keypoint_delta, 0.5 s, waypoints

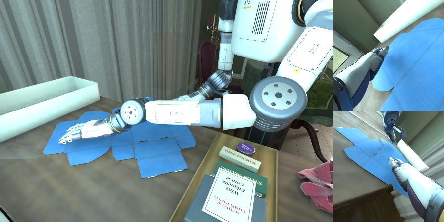R 70 369 603, -27 96 -8, -92 -28 -29, 25, tips 55 104 74, 27 143 97, 8 145 110, -17 144 98, -40 123 85. L -231 371 435, -30 95 2, 95 30 -10, 22, tips 56 -104 74, 26 -141 99, 10 -141 114, -14 -139 104, -40 -123 85. Camera 1099, 1 47 88, 100 -2 0

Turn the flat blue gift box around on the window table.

R492456502518502505514506487t500500501i500499501m496509491r500500499 L497447495516502500505502519t499500500i501498498m495489489r497494494l500500500
